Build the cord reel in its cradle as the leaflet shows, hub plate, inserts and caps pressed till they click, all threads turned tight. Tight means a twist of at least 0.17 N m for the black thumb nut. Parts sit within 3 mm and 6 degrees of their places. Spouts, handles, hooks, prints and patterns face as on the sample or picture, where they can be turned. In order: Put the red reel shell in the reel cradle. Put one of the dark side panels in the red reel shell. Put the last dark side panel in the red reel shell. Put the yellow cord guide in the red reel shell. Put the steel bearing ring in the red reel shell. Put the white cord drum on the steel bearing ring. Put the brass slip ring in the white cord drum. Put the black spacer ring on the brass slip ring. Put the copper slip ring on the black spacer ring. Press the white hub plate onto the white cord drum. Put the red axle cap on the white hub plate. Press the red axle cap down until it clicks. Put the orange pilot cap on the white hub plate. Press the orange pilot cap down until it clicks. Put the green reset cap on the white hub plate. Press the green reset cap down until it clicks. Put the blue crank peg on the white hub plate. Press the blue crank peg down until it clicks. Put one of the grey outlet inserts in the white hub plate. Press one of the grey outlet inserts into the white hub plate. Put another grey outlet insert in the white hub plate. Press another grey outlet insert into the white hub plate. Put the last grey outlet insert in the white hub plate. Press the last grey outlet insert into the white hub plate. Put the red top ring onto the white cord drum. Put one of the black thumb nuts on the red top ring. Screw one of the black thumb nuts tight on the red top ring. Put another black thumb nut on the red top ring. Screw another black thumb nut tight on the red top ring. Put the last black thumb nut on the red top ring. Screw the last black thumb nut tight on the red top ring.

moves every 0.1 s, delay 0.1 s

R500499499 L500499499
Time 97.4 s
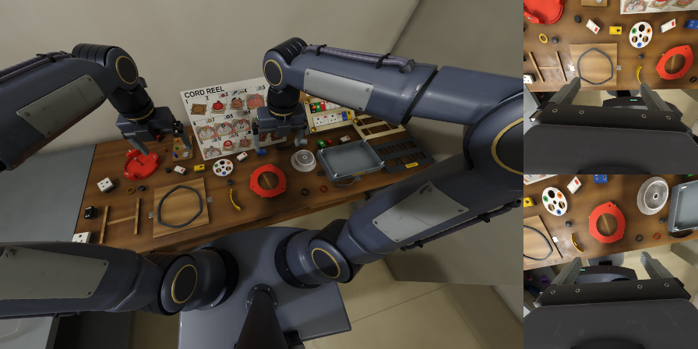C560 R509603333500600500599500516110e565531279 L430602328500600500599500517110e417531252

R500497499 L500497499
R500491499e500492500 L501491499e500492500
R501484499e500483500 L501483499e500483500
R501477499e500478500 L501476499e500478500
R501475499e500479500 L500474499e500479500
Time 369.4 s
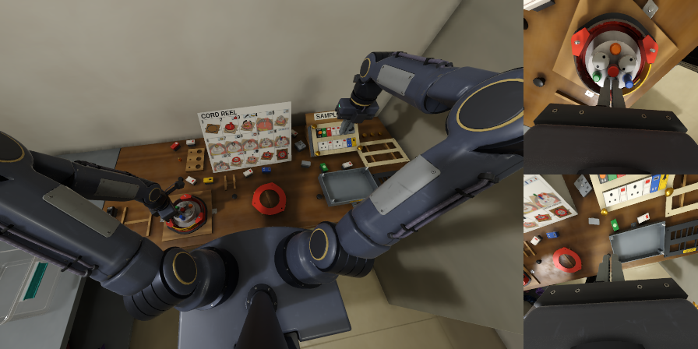C560 R573621363500600500600500499003e574537289 L409678304499600501564501423003e402546279

R498501497500498500500
R496504496500495500500
R492508494500490500500
R489513492500486500500
R486515490500483500500
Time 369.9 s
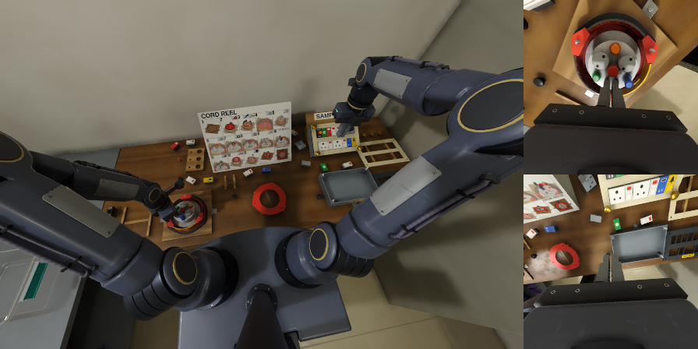C560 R570623362500600500599500510003e574536289 L409678304499600501564501423003e402546278

R484517489500481500500
R484517488501481500500
R485517489500481500540
R485517489500481500540 L500499499
R485518489500481500540 L500498500
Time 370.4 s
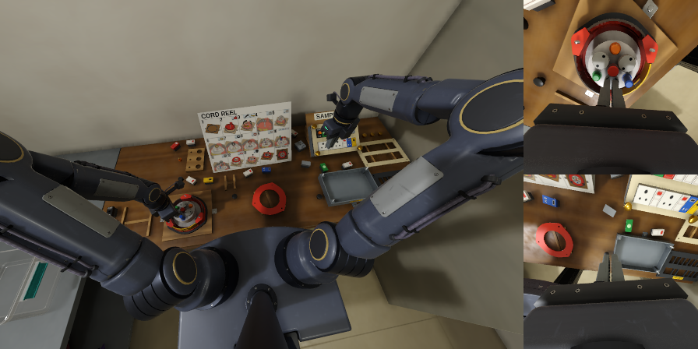C560 R562633356500600500590500544003e574536289 L409678304499600501564501423003e402546278

R485517489500481501540 L500494499
R484517488500481501535 L500488499
R485518488500481500500 L503480499
R485517489500481500500 L506476500
R484517489500480500500 L512480502500501500500
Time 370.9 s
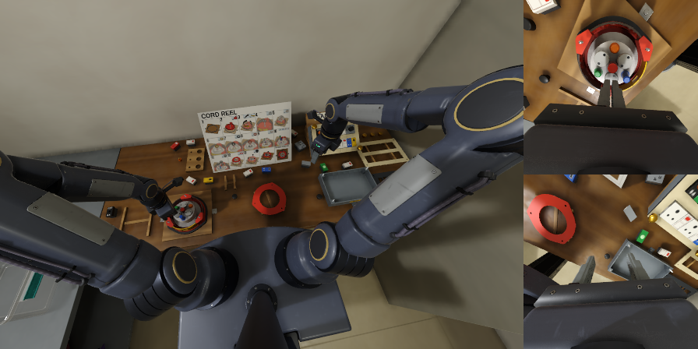C560 R554643351500600500568500573058e574537291 L410672304499600501564501423003e403543273

R484517489500481500500 L517489503500503500500
R485517490500481500500 L525498504500504500500
R485517489500481500500 L533503506500505500540
R485518488500481500500 L542505508500506499540
R485517489501481501500 L548505508500506499540
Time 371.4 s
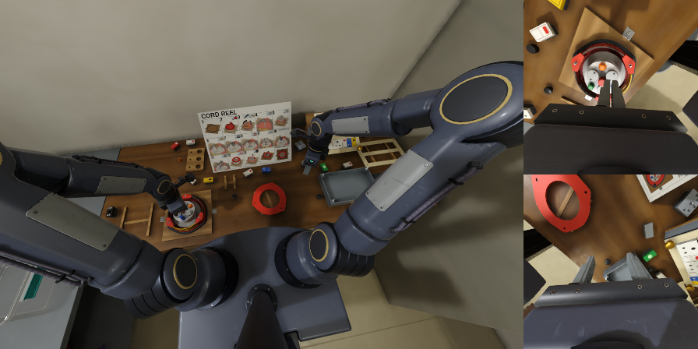C560 R545653345500600500537500593058e573539296 L423669307499600501559501419003e408540273

R485517489501481501500 L550505508500506500540
R485517489500481500500 L549506509500507500540
R484517489500481500500 L549506509500507499540
R484517489500481500500 L550506509500507499529
R487515490500482500500 L549505509500506499500
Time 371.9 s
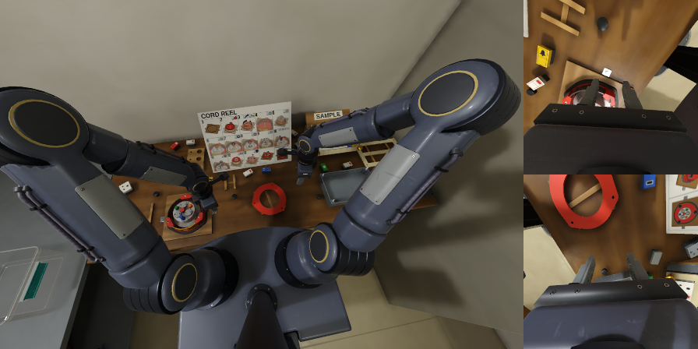C560 R536663339500600500501500600058e571542304 L450672312500600500548501412043e421543289

R489513492500482500500 L549505509500506500500
R492510494500483500500 L548505509500506500500
R495507495500485500500 L546506508500506499500
R496507496500490500500 L539505507500506499500
R495510496500495500500 L531504505500506499500
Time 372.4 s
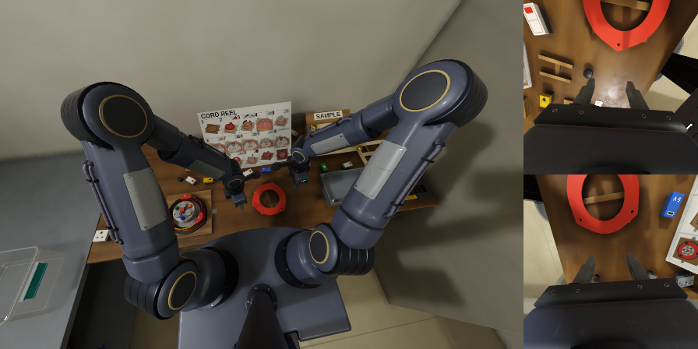C560 R531669336500600500470500595058e568546310 L476675317500600500538500407058e439548301

R492519495 L522507504
R491528493500499500500 L516511502
R494528495 L509514501500501500500
R497522497 L504515500
R499513498 L501511499
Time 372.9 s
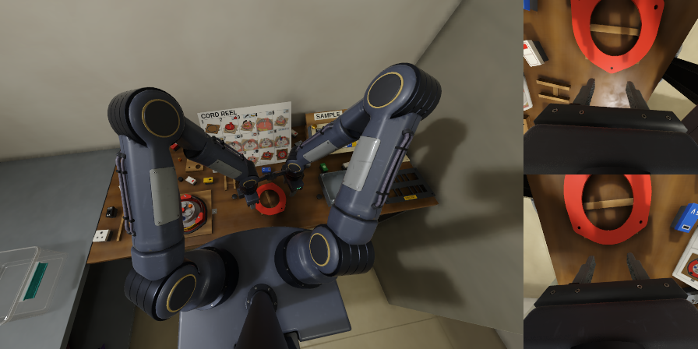C560 R528681334500600499467501594058e561552320 L486681319500600499533500406058e448553307

R500506499 L500505499
R499502499 L499502500
R499501499
L499500499
hold
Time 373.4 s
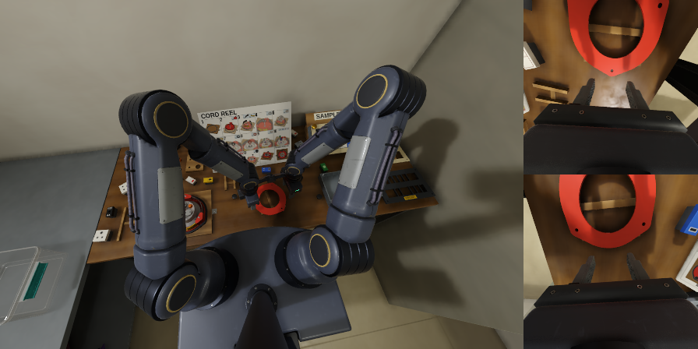C560 R528684334500600499467501594058e558554323 L486684320500600500533500406058e451556309

hold
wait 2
R499503500 L500505499501500500500
R499508500e497507508 L500511498
R499512500e494509510 L500514498
R499514499e491511511 L500514499
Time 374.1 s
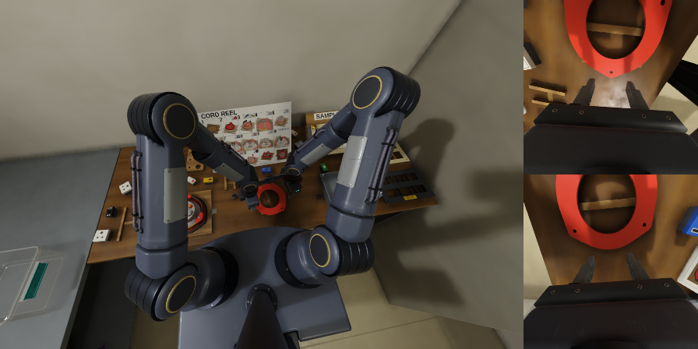C560 R528687334500600499467501594058e558556325 L486687319500600500533500406058e453557310

R499513498501500500500e490510510 L499514499
R500511499e491508508 L500511499e505510507
R499507499e493505505 L501507499
R497504498e494504503 L501504500
R497501498e496502502 L502501501
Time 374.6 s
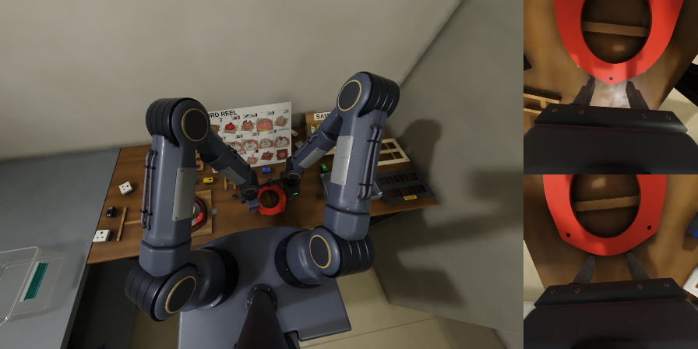C560 R527693334500600500467500594058e553560329 L486693319500600500533500406058e458562313

R496500498e496501501 L503500500
R496499498e497501501 L504500500
R497499498e498501501 L503499500
R497499498e499501501
Re499501500
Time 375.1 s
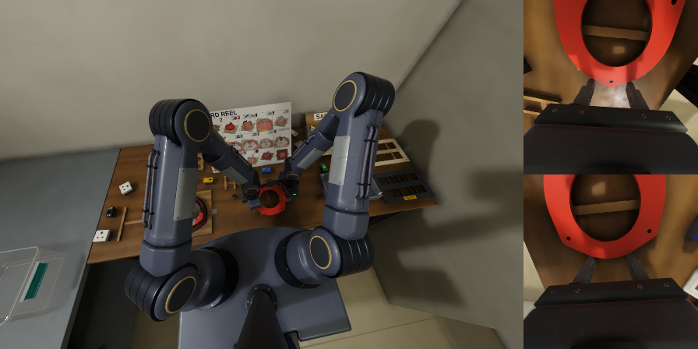C560 R526693333501600500467500594058e551561330 L487694320499600500533500406058e458563313

hold
hold
hold
R497494498 L502494500
R497487497 L502486500
R496476497 L501476499
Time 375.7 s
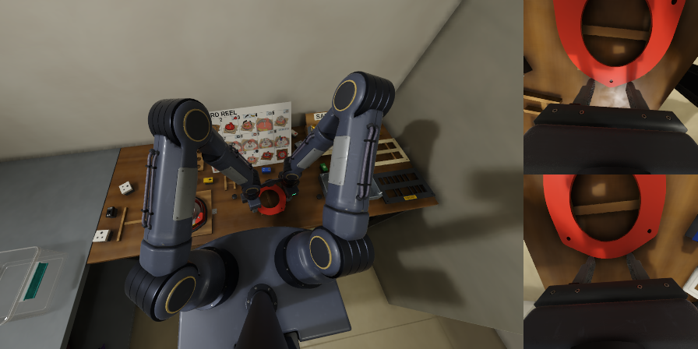C560 R526692333501600500467500594058e551560329 L487693320499600500533500406058e458562313

R493469497 L498468499
R484468496 L490467497500499499500
R475473494499498501500 L481473494500498499500
R466481494499497501500 L473481492501497499500
R461489494500496501500 L468489490501496499500
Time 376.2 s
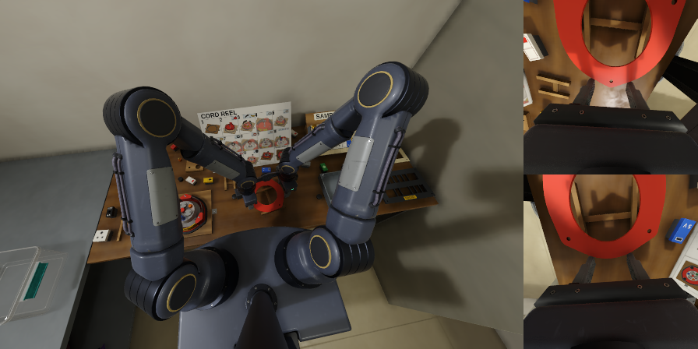C560 R521678333501600500466500594058e557551321 L482678318499600500534500406058e446552306

R458493494500495501500 L465493490500496499500
R458495493500495501500 L465495490500496499500
R457496492500496501500 L465496490501496499500
R458496492500496501500 L465496489501496499500
R458496493500496502500 L466496490500496499500
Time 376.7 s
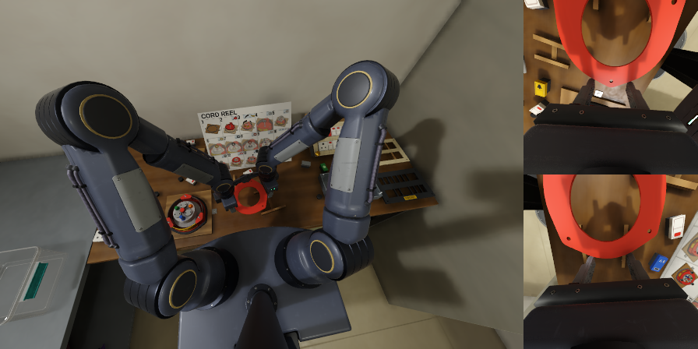C560 R501675330501600500459500591058e544552323 L463675313499600500541501409058e433546298

R458496493500496502500 L466496490500496499500
R459495492500496501500 L466496490501496499500
R458495492499496501500 L465495490501496499500
R458496492499496501500 L466495490500496500500
R458496492500496502500 L466496490500496500500
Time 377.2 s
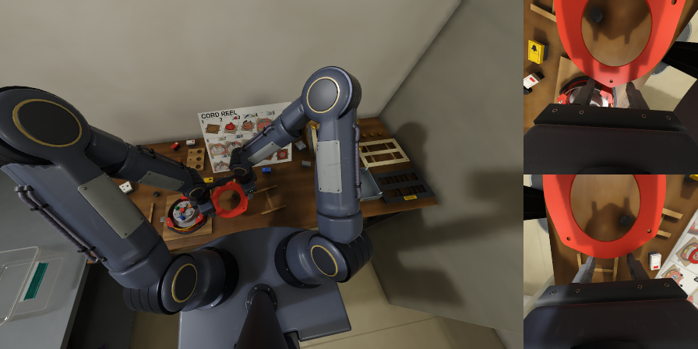C560 R480673327501600500452500588058e531555324 L444673307500600500548500412058e420542288

R458495492500496502500 L466496490501496499500
R459495492500496501500 L466496491501496499500
R459495492500496501500 L466496491501496500500
R458495492499496502500 L465495490501496500500
R459496492499496502500 L466495490500496500500
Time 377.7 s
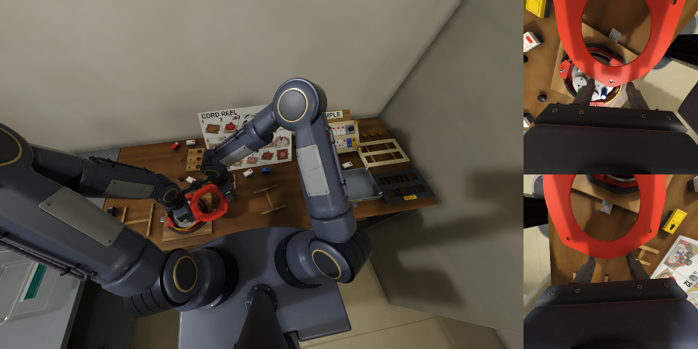C560 R459671324502600501446500584058e517560324 L424671302500600500554500416058e410540275

R459496492500496502500e475516499 L466496490500496500500
R461496492500496501500 L468496491501496499500
R464497493500496501500 L471497491501496499500
R470502493499497502500 L476502493501497500500
R477507494499498502500 L482508495500498500500
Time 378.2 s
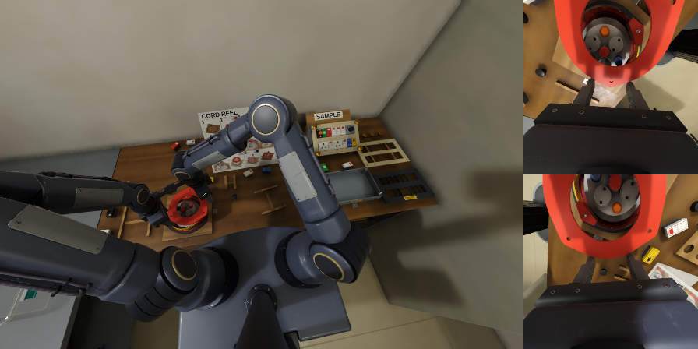C560 R439670321501600501440500580058e503568322 L406670296500600500560500420058e404540264

R484513496 L489514497
R490517496500499501500 L495517499
R496514497 L500514500
R498508497 L502508500501500500500
R499504497 L503505500
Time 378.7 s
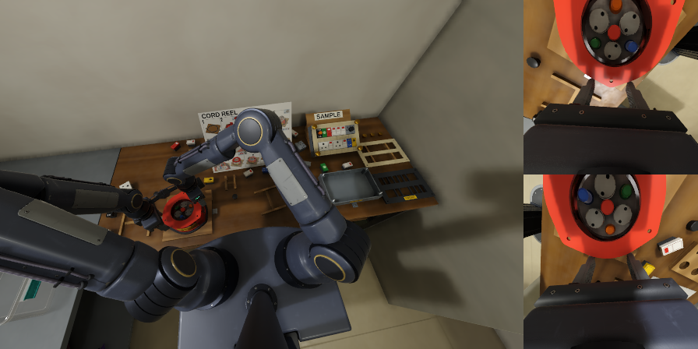C560 R432677320501600500438501579058e497575321 L400677295500600500562500421058e399544269

R499503497 L503504501
L503502501
R499500498
R499500497 L503500501
hold
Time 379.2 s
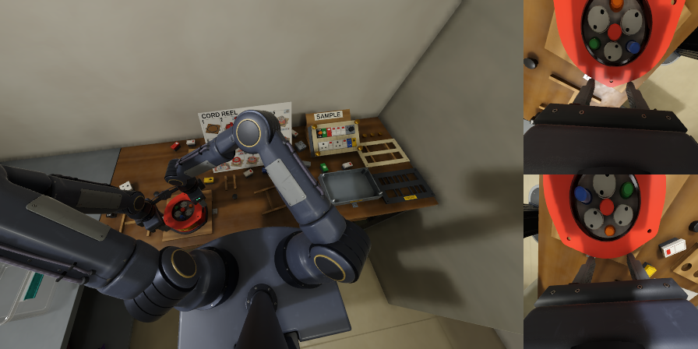C560 R432679320501600501438500579058e496576322 L400679295500600500562500422058e399545271

hold
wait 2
R497500499499499501500 L502501500501499500500
R496502500499497501500 L502503500501498500500
R497503499 L503503501500498499500
R498502498500499501500 L503502501
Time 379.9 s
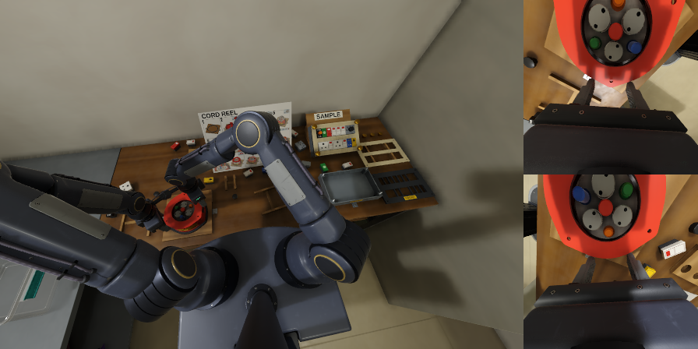C560 R431680321501600500437501578058e495577322 L399680295499600500563501423058e399546273

R499501497 L503502501
R499501497 L503502500
R499501497 L503501501
R499501497 L503501501
R499501497 L503502501
